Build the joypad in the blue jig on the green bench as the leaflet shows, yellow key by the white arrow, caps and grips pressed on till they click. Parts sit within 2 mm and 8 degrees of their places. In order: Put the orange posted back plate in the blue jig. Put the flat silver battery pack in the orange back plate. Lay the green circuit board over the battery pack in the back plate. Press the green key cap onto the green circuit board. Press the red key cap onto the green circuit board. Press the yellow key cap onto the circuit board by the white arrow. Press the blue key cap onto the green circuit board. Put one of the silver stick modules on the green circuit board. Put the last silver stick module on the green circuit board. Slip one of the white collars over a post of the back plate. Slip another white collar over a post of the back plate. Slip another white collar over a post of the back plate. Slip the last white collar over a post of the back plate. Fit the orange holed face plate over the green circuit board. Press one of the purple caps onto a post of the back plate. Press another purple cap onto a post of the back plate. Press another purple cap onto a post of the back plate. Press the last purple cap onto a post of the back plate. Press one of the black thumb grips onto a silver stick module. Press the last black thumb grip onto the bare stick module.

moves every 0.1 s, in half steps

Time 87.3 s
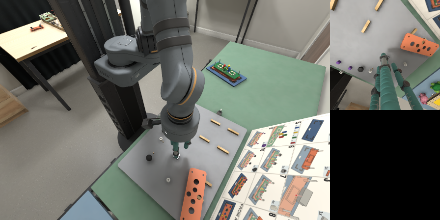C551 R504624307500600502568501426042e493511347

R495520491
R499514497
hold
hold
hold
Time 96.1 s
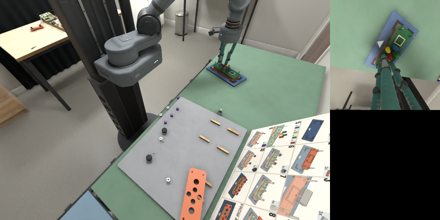C551 R573627436500600500532500405032e528517432

R492450465492504507500
R486466434483510512500
R484486411477514516500
R480500400476514520500
R479506398474514519500
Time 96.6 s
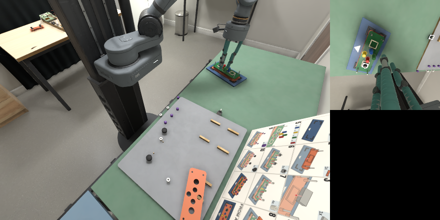C551 R568621415486598484523488404032e529516426

R479508398472514518500
R478508400470512517500
R479508398471512515500
R478508395477510511500
R479510393483506508500
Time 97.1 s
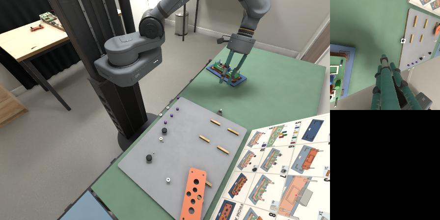C551 R563623388471589465516469406032e536522418

R479510393
R482508397
R482510410e497504450
R485512427
R490514449
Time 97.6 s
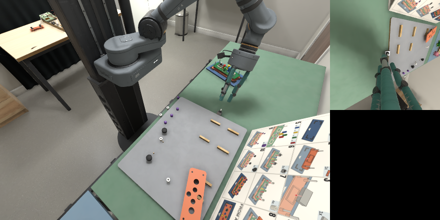C551 R558626364471588464516467407032e537523404

R494516464
R497520479
R497520492
R499514497
hold
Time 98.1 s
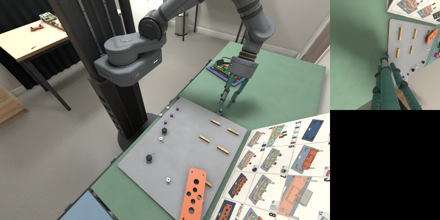C551 R558630360471588463516467407032e538525400

hold
hold
hold
R493516490
R484532482498502499500
R484534482
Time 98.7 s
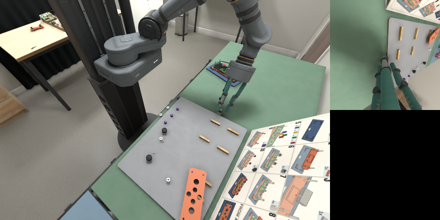C551 R556634358470588463515466407032e538527399

R491526487
R496514494
hold
R500500500500498500483
hold
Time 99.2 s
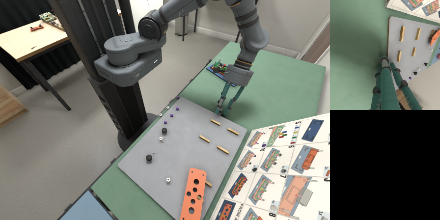C551 R555637356471588463516466407032e539528397

hold
hold
hold
hold
hold
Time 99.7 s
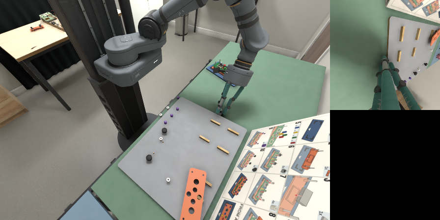C551 R555637356471588463516466407023e539528397

hold
R500478500
R503454503501502498500
R511444523505506494500
R519448544512510488500
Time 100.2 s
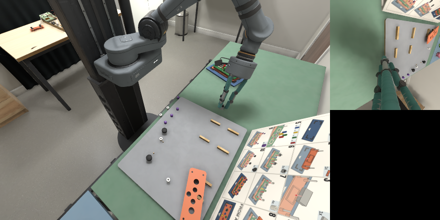C551 R557628360473590466512468406023e536523399

R530462564517514482500
R537478577519516478500
R541488583522518477500
R542492585523518478500
R540492585523518478500
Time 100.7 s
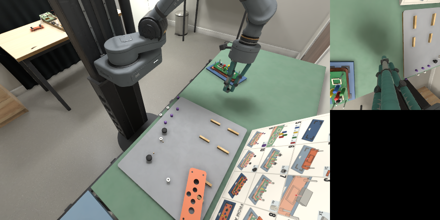C551 R567622381488598486492485401023e530516404

R540492585523518478500
R541490587520516481500e487496527
R543490588516512485500
R544490591510508493500
R542490590
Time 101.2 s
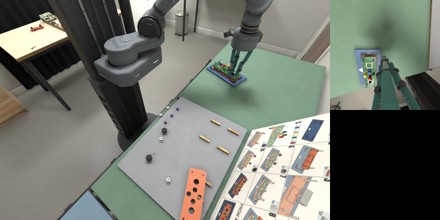C551 R578620404499600500480500402023e528515412

R536496578
R530500564
R522506548
R517510534
R510522520501500498500
